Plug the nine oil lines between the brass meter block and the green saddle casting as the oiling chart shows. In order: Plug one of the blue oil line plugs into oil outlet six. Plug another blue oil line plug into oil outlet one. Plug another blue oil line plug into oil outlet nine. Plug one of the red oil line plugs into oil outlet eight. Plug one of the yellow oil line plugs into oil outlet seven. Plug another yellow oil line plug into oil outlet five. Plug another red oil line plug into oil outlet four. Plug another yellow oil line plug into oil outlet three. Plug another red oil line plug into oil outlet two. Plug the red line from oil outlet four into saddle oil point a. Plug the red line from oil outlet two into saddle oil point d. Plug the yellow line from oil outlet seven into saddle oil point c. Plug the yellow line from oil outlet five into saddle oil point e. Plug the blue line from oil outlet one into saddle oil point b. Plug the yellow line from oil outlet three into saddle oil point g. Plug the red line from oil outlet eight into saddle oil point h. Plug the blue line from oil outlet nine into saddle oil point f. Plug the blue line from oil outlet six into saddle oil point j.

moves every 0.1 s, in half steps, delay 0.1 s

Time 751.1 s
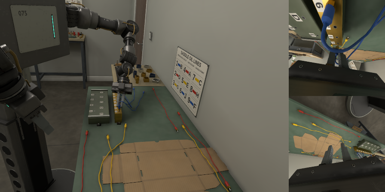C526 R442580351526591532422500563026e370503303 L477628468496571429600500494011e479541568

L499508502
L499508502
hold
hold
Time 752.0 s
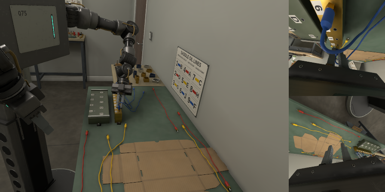C526 R442580351526591532422500563026e370503303 L477629468496570429600500494011e479542568

L500512500
L500516500
L500518500
L500520500
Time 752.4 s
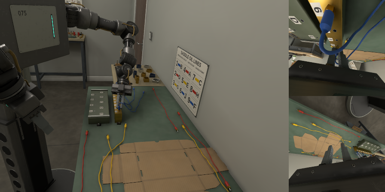C526 R442580351526591532422500563026e370503303 L477630468496570429600499494011e479543568

L500522500
L500520500
L500524500
L501500498502500501500
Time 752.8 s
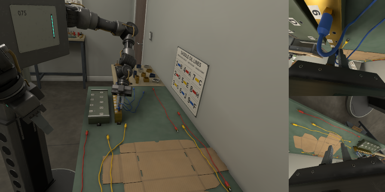C526 R442579351526591532422500563026e370503303 L477631468496569428600499494011e479544568

L500500500504500501500
L501500498
hold
hold
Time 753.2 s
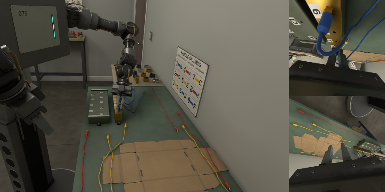C526 R443580351526591532422500563026e370503303 L477631468495570429600500493011e479544568

hold
hold
hold
hold
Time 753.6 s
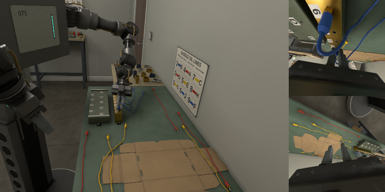C526 R442580351526591532422500563026e370503303 L477631468495570429600500494011e479544568

hold
L500498500500500500510
L500498500500500500508
hold
hold
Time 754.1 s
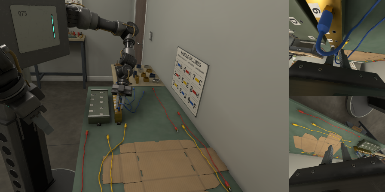C526 R442580351526591532422500563026e370503303 L477630468495570429600500494021e479544568

L500486513
L501458531
L506430535502494504508
L513406523503486512500
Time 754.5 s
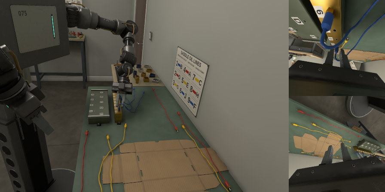C526 R443580351526591532422500563026e370503303 L477626471496570429600500494019e477541572

L522422507504474524500e497446513
L538464494507456536500
L547498489508446545500
L551510487509442547500
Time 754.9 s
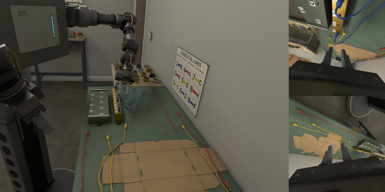C526 R442580351526591532422500563026e370503303 L482612474498572431597517515027e476530576

L550512488507440546500
L546510490507440543500
L546510490505440542500
L546510490505440542500e518500471
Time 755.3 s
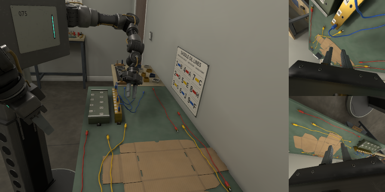C526 R443580351526591532422500563026e370503303 L493614471502576435570545555027e480531570

L547512489504438541500e517500472
L547512489504438541500e516506470
L547512489502436540500e515508471
L547510489500436538500e514508473
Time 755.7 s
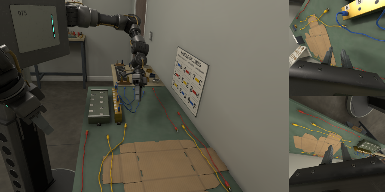C526 R442580351526591532422500563026e370503303 L503616469506579439521558578027e483532564

L546510490499436537500e511510476
L546510490499436537500
L549510490499434537500
L549510490497434536500
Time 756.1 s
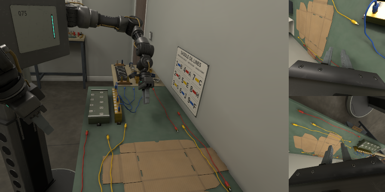C526 R442580351526591532422500563026e370503303 L514619466511582443466557575027e486534558

L547510489496434535500
L546512490495434532500
L546510490494434531500e510512467
L546510490493434532500
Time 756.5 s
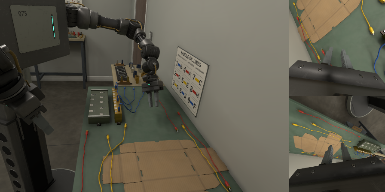C526 R443580351526591532422500563026e370503303 L524621464516584448421543544027e488538552

L549510490491432531500
L547510489492432529500
L549510490491432528503
L549510490489432527500
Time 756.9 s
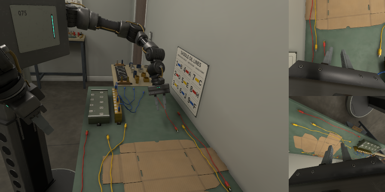C526 R442580351526591532422500563026e370503303 L535624462522585453403522496027e490542544

L550516488489438524500
L557522486490448520500
L554528486495466513500
L547526489
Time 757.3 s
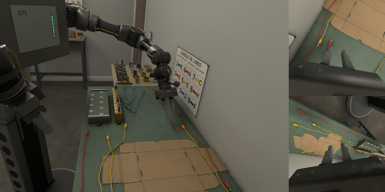C526 R442580351526591532422500563026e370503303 L546627459526586457413502451030e491547535

L532520492
L518512496
L508506499
hold
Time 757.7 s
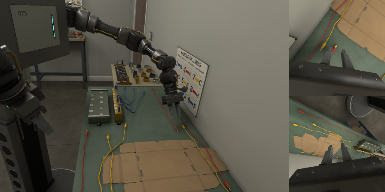C526 R443580351526591532422500563026e370503303 L554632457527587458416499446030e491549525

hold
L502500501
hold
L500500500
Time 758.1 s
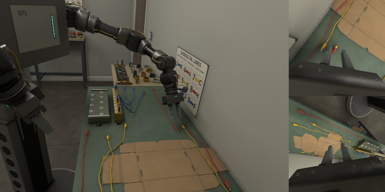C526 R442580351526591532422500563026e370503303 L554632457527586458416500446030e491550524

L500506500497500498500
L503516500489500494500
L505526497483502489500e489528524
L507532495477502487500
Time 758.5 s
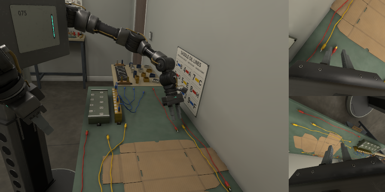C526 R442580351526591532422500563026e370503303 L555634457529584455416500446030e491552526

L508540496477502487500
L508546499480502487500
L505542497484502488500
L501530498
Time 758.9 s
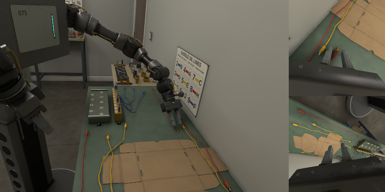C526 R442580351526591532422500563026e370503303 L556642456535574442415499448030e487561529

L500520500
L500512500
hold
hold
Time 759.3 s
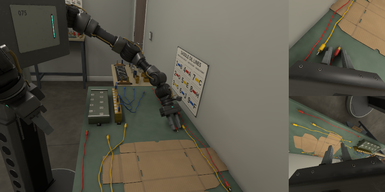C526 R442580351526591532422500563026e370503303 L556647456537570439415500448030e485566527

hold
L500500500500500500470
hold
hold
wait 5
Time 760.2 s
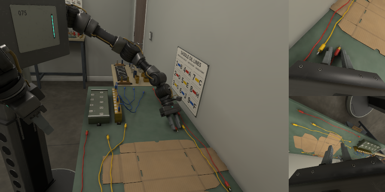C526 R442580351526591532422500563026e370503303 L557647456537570439415500448021e485566527

hold
hold
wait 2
L500464500
L496426502501504498500
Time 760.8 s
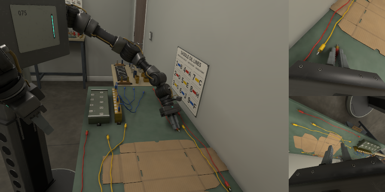C526 R442580351526591532422500563026e370503303 L556647456537571439415500448011e485566527

L476414504511524486500
L451422507519546472500e514432567
L439442510523558467500
L436458511523562464500
